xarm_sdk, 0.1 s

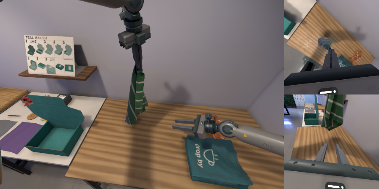R 573 -136 1085, 34 80 -50, 92 -38 1, 37. L 652 99 1419, 20 -6 -98, 73 -65 18, 2. Base. Head 8 40. Camera 141 10 1666, 76 11 -64, 14 -99 0
right.set_servo_cartesian([572.8, -135.8, 1084.8, 179.3, -60.1, 68.1])
right.set_gripper_position(244)
left.set_servo_cartesian([652.0, 99.5, 1419.0, 169.4, -5.0, 49.2])
left.set_gripper_position(13)
base.move(0.0, 0.0, 0.0)
head.move(8.1, 39.9)

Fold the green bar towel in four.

right.set_servo_cartesian([572.7, -135.9, 1084.9, 179.3, -60.1, 68.1])
left.set_servo_cartesian([651.9, 99.5, 1418.9, 169.3, -5.0, 49.3])
base.move(-0.1, 0.1, 0.0)
head.move(7.9, 40.1)
